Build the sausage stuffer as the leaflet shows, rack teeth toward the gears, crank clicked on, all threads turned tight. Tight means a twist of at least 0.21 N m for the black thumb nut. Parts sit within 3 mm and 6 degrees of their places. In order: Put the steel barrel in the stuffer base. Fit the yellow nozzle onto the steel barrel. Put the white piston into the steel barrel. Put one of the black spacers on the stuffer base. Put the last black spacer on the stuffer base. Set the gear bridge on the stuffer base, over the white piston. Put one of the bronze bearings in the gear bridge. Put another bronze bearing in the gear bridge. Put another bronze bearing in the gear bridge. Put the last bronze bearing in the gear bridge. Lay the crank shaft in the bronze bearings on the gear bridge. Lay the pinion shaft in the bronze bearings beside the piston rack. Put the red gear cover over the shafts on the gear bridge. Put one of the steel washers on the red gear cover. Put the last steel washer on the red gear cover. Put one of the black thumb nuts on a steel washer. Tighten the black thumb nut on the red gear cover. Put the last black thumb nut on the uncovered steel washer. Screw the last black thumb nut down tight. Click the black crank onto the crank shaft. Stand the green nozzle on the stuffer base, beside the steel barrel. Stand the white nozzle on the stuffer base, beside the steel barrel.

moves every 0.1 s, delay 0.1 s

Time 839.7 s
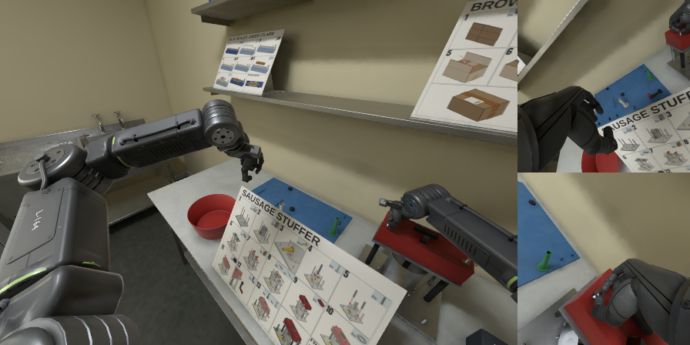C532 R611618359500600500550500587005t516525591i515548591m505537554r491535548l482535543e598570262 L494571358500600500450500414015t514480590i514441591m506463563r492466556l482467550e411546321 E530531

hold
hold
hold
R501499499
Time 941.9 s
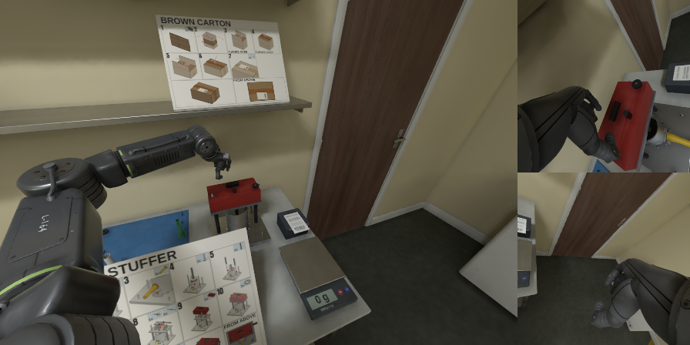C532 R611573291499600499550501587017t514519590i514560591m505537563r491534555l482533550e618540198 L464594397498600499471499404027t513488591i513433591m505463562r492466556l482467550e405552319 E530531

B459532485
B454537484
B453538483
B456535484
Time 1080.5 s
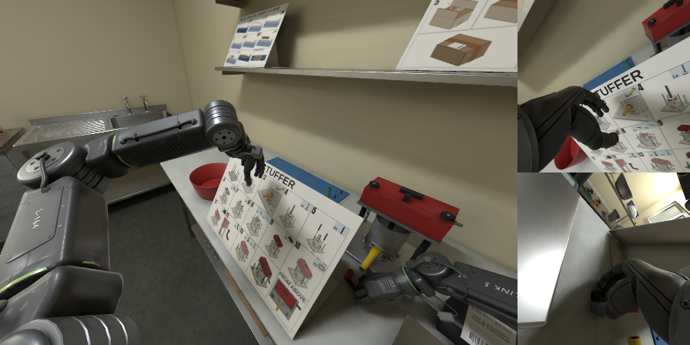C532 R576648315491597524401494488025t513520604i520558605m505557606r492534555l482533550e610564250 L495571358500600499450499413036t513485604i520436606m505436605r492466555l482467550e411546321 E530531

Rt500504500i500495500m500494500
Rt500504500i500495500m500494500
Rt500499500i500494500m500500499
hold
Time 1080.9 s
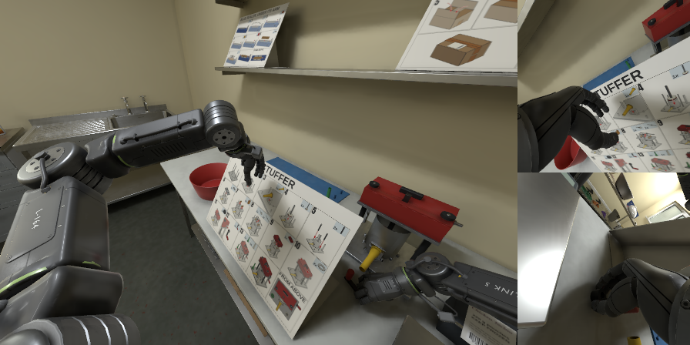C532 R576648315491597524401494488017t513523605i520552606m505552606r492534555l482533550e610564250 L495571358500600499450499413036t513485604i520436606m505436605r492466555l482467550e411546321 E530531

Rt501512497i499496498m500493497r500500499
Rt502522493i498494497m500489496r500500497l501500498
Rt502516496i499496498m500492498
Rt501517495i499494498m499491497
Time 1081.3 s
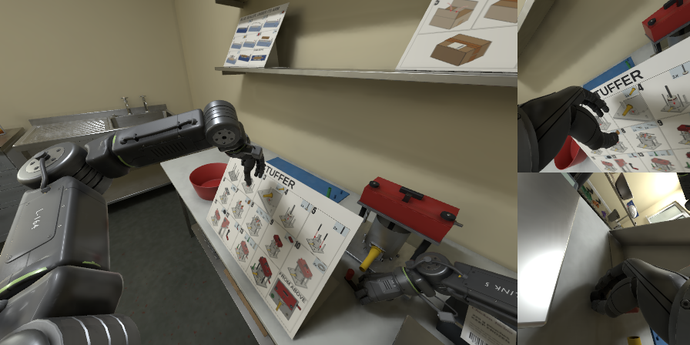C532 R576648315491597524401494488014t513524605i520550605m505551605r492534554l482533549e610564250 L495571358500600499450499413036t513485604i520436606m505436605r492466555l482467550e411546321 E530531

Rt502519494i498492497m499489495r500500498l501500498
Rt502520493r500500498
Rr500500498l500500498
Rr500500498l500500498
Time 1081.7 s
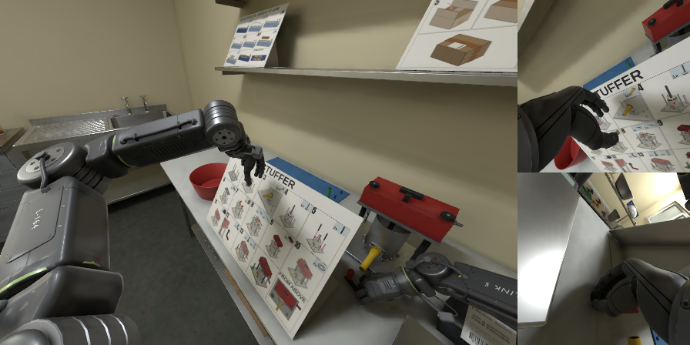C532 R576648315491597524401494488014t513524605i520550605m505551606r492533551l483533547e610564250 L495571358500600499450499413036t513485604i520436606m505436605r492466555l482467550e411546321 E530531

R500498499r500500498
R500491499
R500482499500501500500t501519493r500501498l500501498
R499476499
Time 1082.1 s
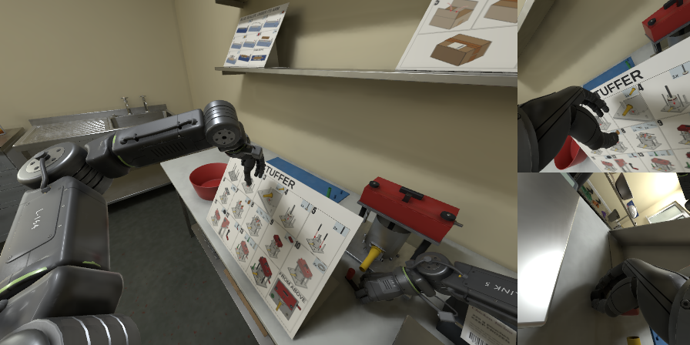C532 R576647315491597524401494488014t513524604i519550605m505551606r492533549l482533545e610563249 L495571358500600499450499413036t513485604i520436606m505436605r492466555l482467550e411546321 E530531

R499474499
R500480499
R500489499
Rt500519494i499492497m500489495r500501499l500501499
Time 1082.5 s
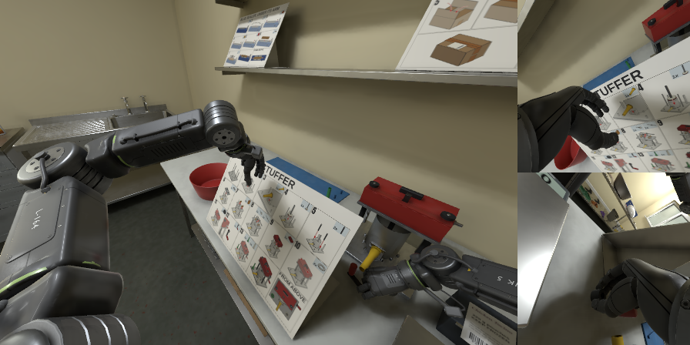C532 R576640315491597525401494489014t514524604i519550605m505551606r492534548l482534543e611558248 L495571358500600499450499413036t513485604i520436606m505436605r492466555l482467550e411546321 E530531

hold
hold
hold
Rr499501500
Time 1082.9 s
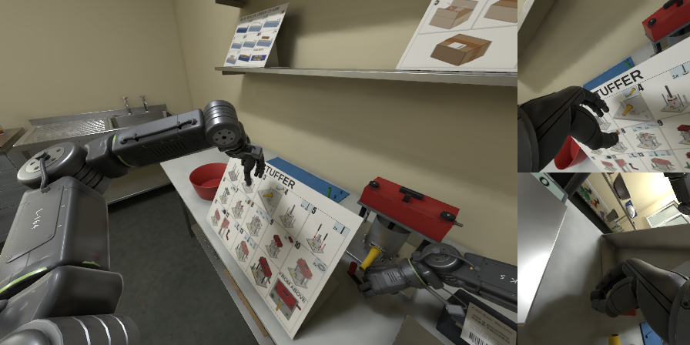C532 R576639315491597524401494489014t513524605i520550605m506551606r492535547l482535542e611558248 L495571358500600499450499413036t513485604i520436606m505436605r492466555l482467550e411546321 E530531

hold
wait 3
Re503510496
Re505518492 Le501502501
Rt500520493i499494498m498488494e506522489
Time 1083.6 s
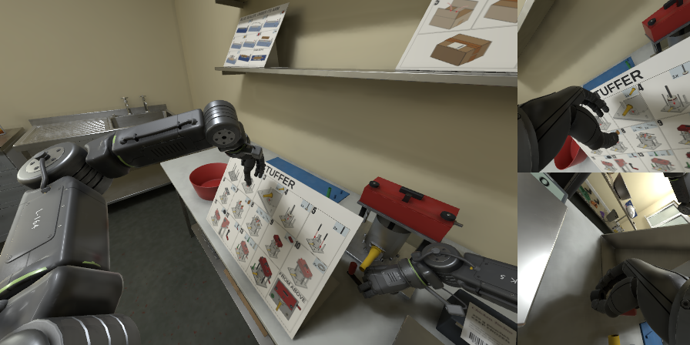C532 R576639315491597524401494489014t513524605i520550605m506551606r491536547l482535542e611558247 L495571358500600499450499413036t513485604i520436606m505436605r492466555l482467550e411545321 E530531

R502496498501503502500e508522484
R503493497502507505500e509517482
R506489495502512509500
R508485494503516512500
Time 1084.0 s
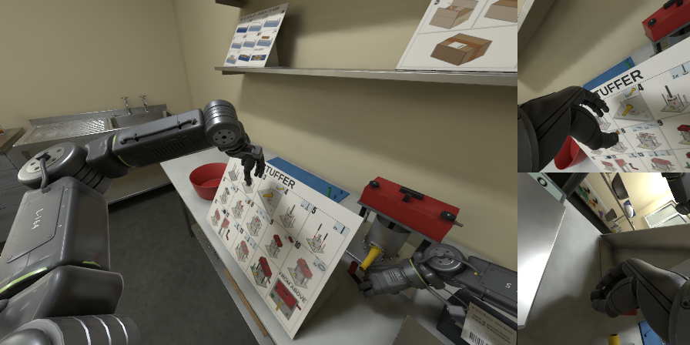C532 R576638314490596525401492492013t513524604i520550605m504551605r491536547l482535542e614565243 L495571358500600499450499413036t513485604i520436606m505436605r492466555l482467550e411546321 E530531

R509482492503519514500
R511481492503520514500
R512480491502521514500t500521493i499492498m501487494
R513481491501521514500t500523491i499491497m501486493
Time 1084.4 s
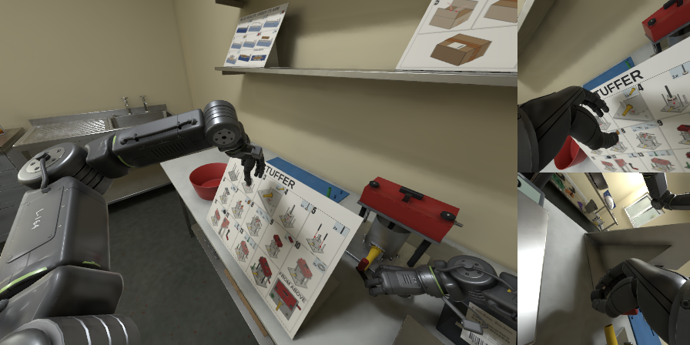C532 R579633313482594531403478510013t513524604i520550605m504551605r491536547l482535542e618566233 L495571358500600499450499413036t513485604i520436606m505436605r492466555l482467550e411546321 E530531

R514481492501521514500t501524491i498490497
R515482492501521514500t501526490i498490496m498484492
R516482493501522513500t501521492i498493497m498486493
R517483493500522513500t501519494i499495498m500488494
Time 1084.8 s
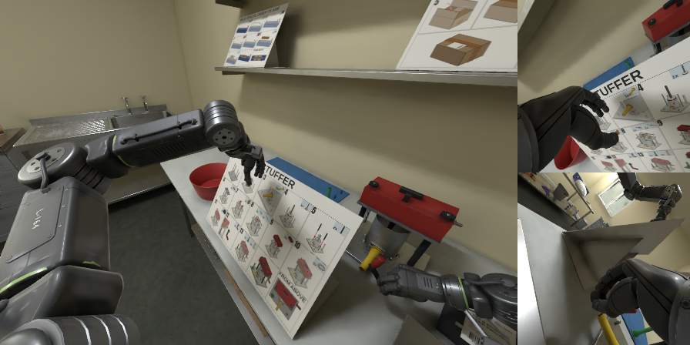C532 R583627311476590537412464532013t512524604i520549605m505551606r491536547l482535542e621567222 L495571358500600499450499413036t513485604i520436606m505436605r492466555l482467550e411546321 E530531

R517483493499522512500i499494498
R518484493499522512500m499487494
R519484494499522512500t501520493m499487493
R521484495498522511500
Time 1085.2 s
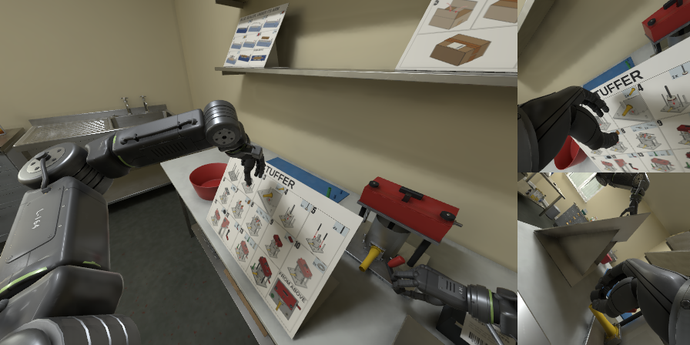C531 R588622309474587542429453552014t512524605i521550605m505551606r491536547l482535542e622567212 L495571358500600499450499413036t513485604i520436606m505436605r492466555l482467550e411546321 E530531

R521484496497522511500
R522484496497523511500t501521492i498493497m499486493
R523485496497523511500t501522492
R524485497496523510500t501521493
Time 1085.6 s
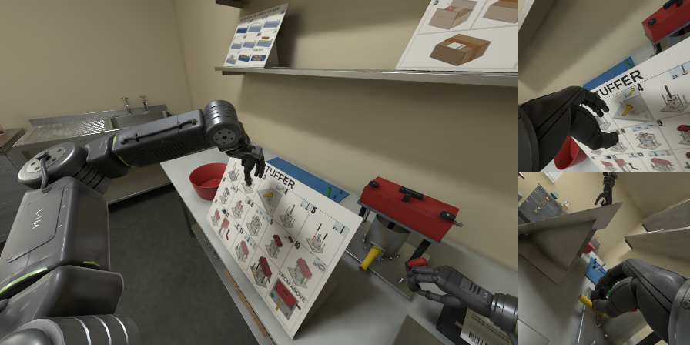C531 R595617308474585546451447569014t512524604i521550605m506551605r491536547l482535542e622566204 L495571358500600499450499413036t513485604i520436606m505436605r492466555l482467550e411546322 E530531

R526485498495523510500
R526485500495522510500t502524491i498492498m497485492
R528485501495522510500t503527489i498491497m497484491
R528485502494522510500t502524491i499492497m499485492
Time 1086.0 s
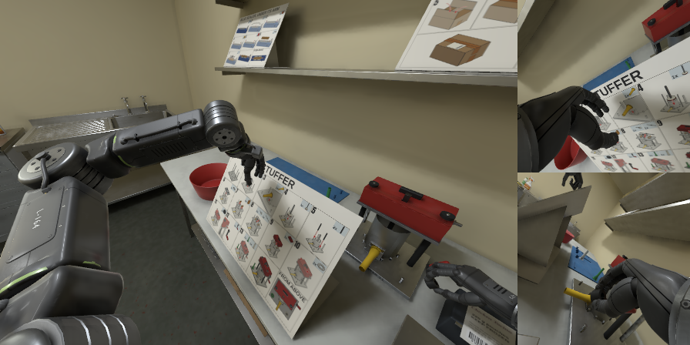C531 R604612308477584548476447581013t512524604i520549605m505551605r491536547l482535542e622563199 L495571358500600499450499413036t513485604i520436606m505436605r492466555l482467550e411546322 E530531

R529486503493522510500t501520493i499492497m503488494
R530486505493522510500t500522492i498490497m504488494
R531487507492522510500t500525490i497489496m501485492
R532488508492522510500
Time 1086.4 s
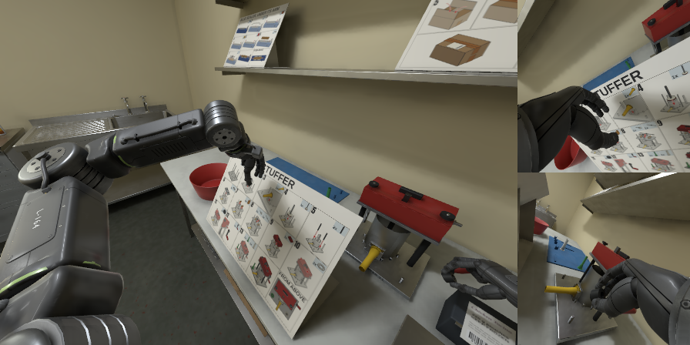C531 R613608309478585548503452588013t514525604i521550605m504550605r491536547l482535542e622556199 L495571358500600500450499413036t513485604i520436606m505436605r492466555l482467550e411546322 E530531

R529489508493520510500
R525491507495516509500i498490496m496484491
R520493507497513509500
R516495506498511509500
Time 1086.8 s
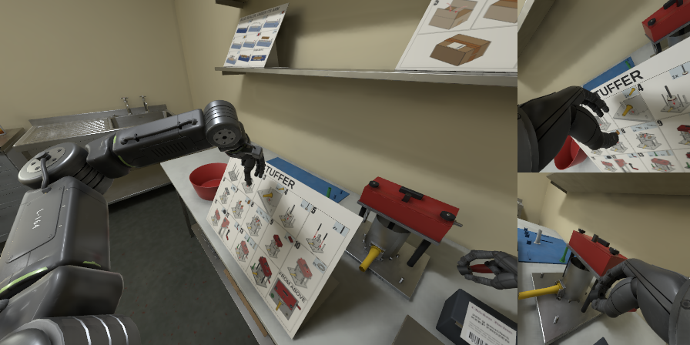C531 R623605311478586546528461588013t513524605i521549605m509551605r491536547l482535542e621545203 L495571358500600499450499413036t513485604i520436606m505436605r492466555l482467550e411546322 E530531

R514496506499510508500t501522492i498494498m496486493
R511496505499509508500t501519494i498496499m496487494
R510497505499508507500t501520493
R509497505500507508500
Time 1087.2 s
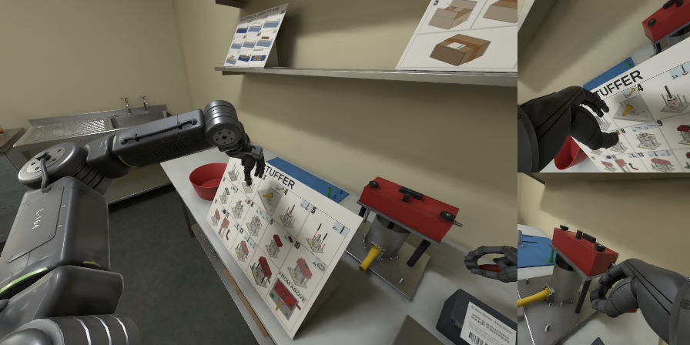C531 R628603314475585547542466584014t513524605i521549605m507551605r491536547l482535542e621543207 L495571358500600500450499413036t513485604i520436606m505436605r492466555l482467550e411546322 E530531

R511497507501508507500i499494498e502511503
R511497506500508509500e505528495
R511497505499508510500e506533494
R511497504498507512500e505531494
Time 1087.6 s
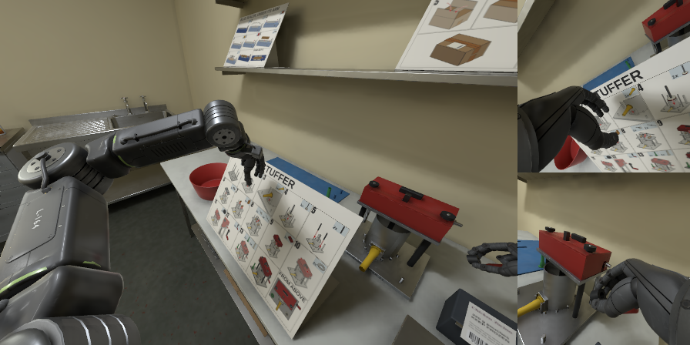C531 R631602316473582550551468580013t513524604i521550605m505551605r491536547l482535542e621544208 L495571358500600499450499413036t513485604i520436606m505436605r492466555l482467550e411546321 E530531

R511498505498507517500t500522492i498492497m499486493e505532500
R514497509500508521500t501525491i498491497m499485492e503527505
R517496513502510521500t501526489i498490496m500484491
R519497515503512522500
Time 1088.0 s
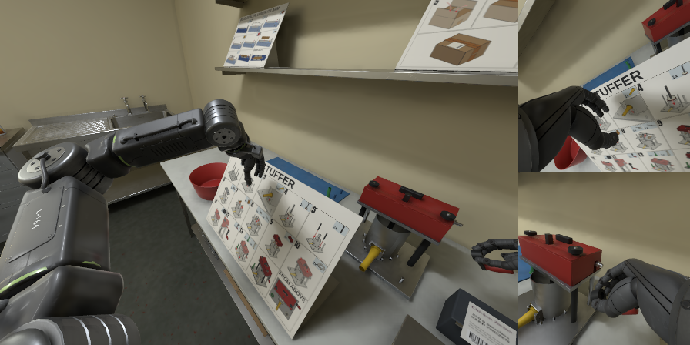C531 R636602319465578552563478575012t513525604i521550605m503550605r491536547l482535542e622553208 L495571358500600500450499413036t513485604i520436606m505436605r492466555l482467550e411546322 E530531

R518498516503512522500t501525490m503485492
R518499516503511523500i497490496
R517499516504511523500
R516499517505510523500
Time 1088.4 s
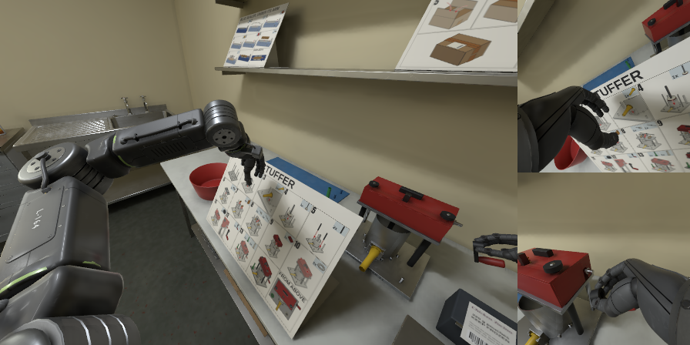C532 R641601324454567559575494566013t513525604i522550605m508551605r491536547l482535542e622558213 L495571358500600500450499413036t513485604i520436606m505436605r492466555l482467550e411546321 E530531

R515500518505510523500i498491497m496483491
R514501518505509522500
R512501517505508520500
R509501514505507518500
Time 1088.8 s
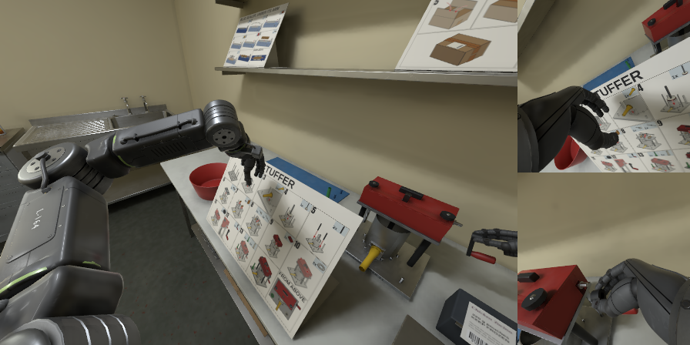C531 R646600330445550567581512557013t513525604i521550605m504551605r491536547l482535542e621564219 L495571358500600500450499413036t513485604i520436606m505436605r492466555l482467550e411546321 E530531

R506500509504505513500
hold
hold
hold
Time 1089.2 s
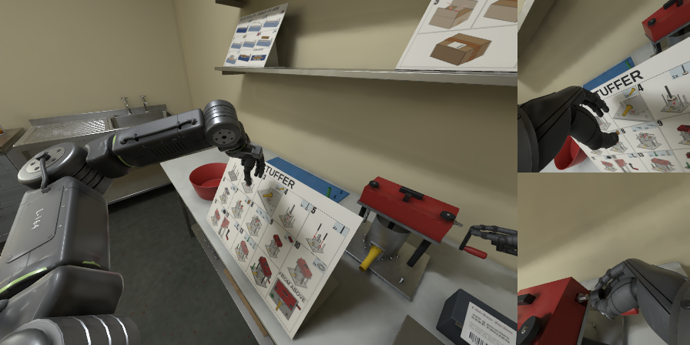C532 R649600334442538572582523553012t513525604i521550605m503550605r491536547l482535542e620568224 L495571358500600499450499413036t513485604i520436606m505436605r492466555l482467550e411546321 E530531

hold
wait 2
R498499500
Rt500525490i497490496
hold
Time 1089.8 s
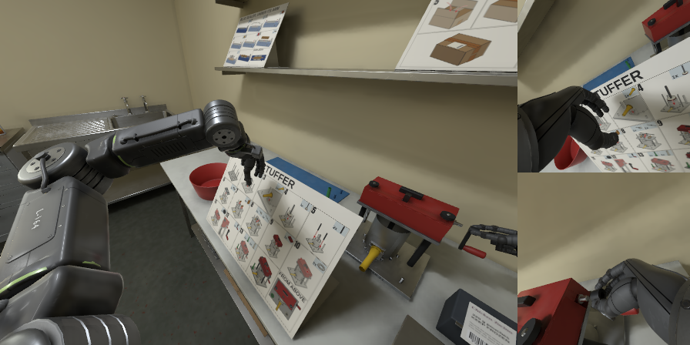C532 R649600335442537573582523553012t513525604i521550605m503550605r491536547l482535542e620568224 L495571358500600499450499413036t513485604i520436606m505436605r492466555l482467550e411546321 E530531

hold
hold
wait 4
Ri498489496m502483490
R498499499501500500500
